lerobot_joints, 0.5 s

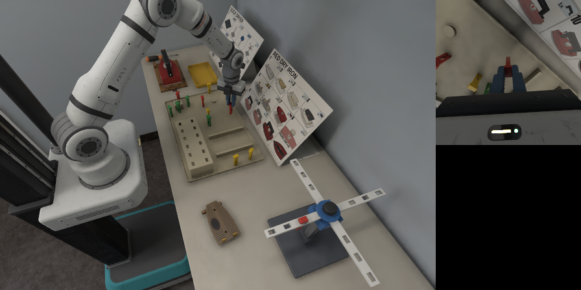R joints -24 47 95 0 39 -21, 585 236 99, -1 0 -100, 71 -71 0, 13. Torso joints 569. Base. Camera 306 -519 811, 16 60 -78, 95 -31 -4
{"j1.pos": -24.1, "j2.pos": 46.5, "j3.pos": 94.7, "j4.pos": 0.2, "j5.pos": 39.3, "j6.pos": -21.0, "grip.pos": 12, "t1.pos": 569.2, "forward.pos": 0.0, "left.pos": 0.0, "turn_left.pos": 0.0}

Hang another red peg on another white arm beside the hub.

{"j1.pos": -11.3, "j2.pos": 36.1, "j3.pos": 101.2, "j4.pos": 0.0, "j5.pos": 43.0, "j6.pos": -42.3, "grip.pos": 0, "t1.pos": 569.2, "forward.pos": -0.1, "left.pos": 0.0, "turn_left.pos": 0.0}
